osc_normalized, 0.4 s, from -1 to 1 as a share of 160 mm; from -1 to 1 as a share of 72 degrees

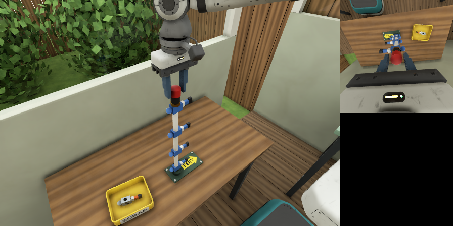R 527 420 453, 0 0 -100, -4 100 0, 41. Camera 174 643 751, 64 -37 -68, -52 -85 -3

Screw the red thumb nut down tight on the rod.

[0.002, 0.002, 0.000, -0.002, 0.001, 0.706, 0.26]
